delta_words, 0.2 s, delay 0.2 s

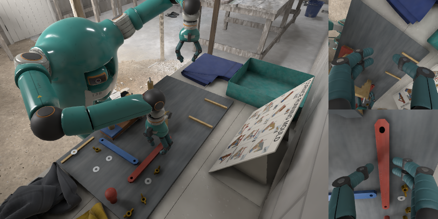R -36 649 498, 1 100 -1, 81 -1 -59, 37, tips 0 -28 145, 12 27 147, -12 26 147. L 104 482 889, -1 100 -1, 99 1 -12, 38, tips 0 28 145, 12 -27 146, -12 -27 147. Base. Camera 686, -1 67 74, 100 2 0

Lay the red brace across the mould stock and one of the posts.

R down 11 tipaway 0 close 1t500500500i500500500m500501500 L right 0 open 1t500500500i500499500m500499500
